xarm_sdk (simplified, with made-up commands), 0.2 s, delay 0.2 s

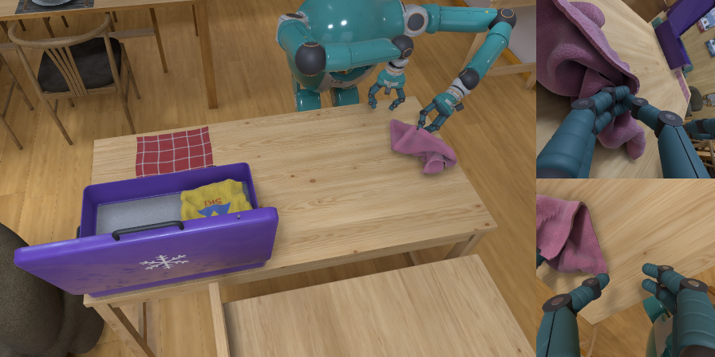R 380 34 111, 0 -1 -100, -51 -86 1, 42, tips 0 -30 145, 12 29 147, -12 29 147. L 478 147 67, 40 -80 -45, -40 -60 69, 0, tips 0 5 145, 12 -3 147, -12 -4 146. Base. Camera 1362 -614 1097, -60 14 -79, 22 98 1
right.set_servo_cartesian([380.1, 33.6, 111.4, 179.5, -0.2, -30.5])
right.set_gripper_position(285)
right.move_thumb(0.0, -30.1, 145.3)
right.move_index(11.5, 29.2, 146.7)
right.move_middle(-11.5, 29.3, 146.8)
left.set_servo_cartesian([478.2, 147.5, 67.3, 123.1, -34.2, 6.6])
left.set_gripper_position(0)
left.move_thumb(0.0, 4.6, 145.5)
left.move_index(11.5, -3.3, 147.0)
left.move_middle(-11.5, -4.0, 146.3)
base.move(0.0, 0.0, 0.0)

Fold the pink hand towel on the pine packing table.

right.set_servo_cartesian([380.1, 33.4, 111.3, 179.4, -0.2, -30.5])
right.move_thumb(0.0, -30.2, 145.3)
right.move_index(11.5, 29.3, 146.7)
right.move_middle(-11.5, 29.4, 146.8)
left.set_servo_cartesian([477.7, 148.1, 67.8, 123.1, -33.7, 7.1])
left.move_thumb(0.0, -21.4, 127.5)
left.move_index(11.5, 18.7, 134.0)
left.move_middle(-11.5, 15.0, 135.3)
base.move(-0.3, -0.1, 0.0)
